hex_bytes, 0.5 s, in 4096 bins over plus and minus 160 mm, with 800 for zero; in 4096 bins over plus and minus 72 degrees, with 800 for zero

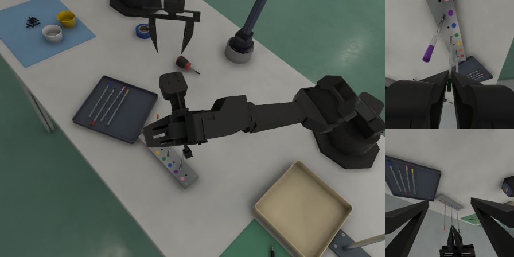R 10 546 603, 3 84 -54, 100 0 6, 66. L 25 570 349, -18 86 47, -93 1 -37, 4. Camera 713, 11 84 53, 99 -14 0

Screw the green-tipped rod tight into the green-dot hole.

80080080080080080000B77282A6F96018004BFCEB
